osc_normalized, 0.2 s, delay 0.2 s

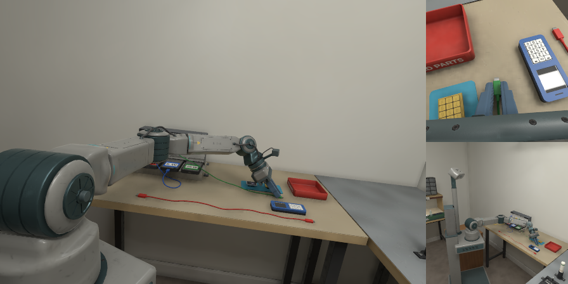R 725 -268 17, 10 -65 -75, -99 -13 -1, 11. Base. Camera -110 -335 401, 89 38 -25, 41 -91 9

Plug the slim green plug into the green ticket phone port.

[-0.008, 0.031, 0.093, 0.000, 0.000, 0.104, 1.00, 0.000, 0.000, 0.000]
